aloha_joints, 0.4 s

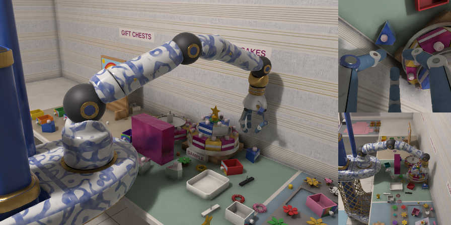R joints 17 61 0 50 4 67 -122, 671 -175 919, 5 6 -100, -23 97 4, 32, tips 0 -24 147, 21 12 147, -20 12 147. Torso joints 558. Base. Camera -321 -692 1391, 67 65 -36, 70 -71 2
[0.305, 1.062, -0.004, 0.872, 0.078, 1.176, -2.136, 0.22, 0.000, -0.024, 0.147, 0.021, 0.012, 0.147, -0.020, 0.012, 0.147, 0.558, 0.000, 0.000, 0.000]

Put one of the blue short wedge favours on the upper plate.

[0.335, 1.143, -0.001, 0.814, 0.074, 1.147, -2.163, 0.23, 0.000, -0.024, 0.147, 0.021, 0.012, 0.147, -0.021, 0.012, 0.147, 0.558, 0.000, 0.000, 0.000]
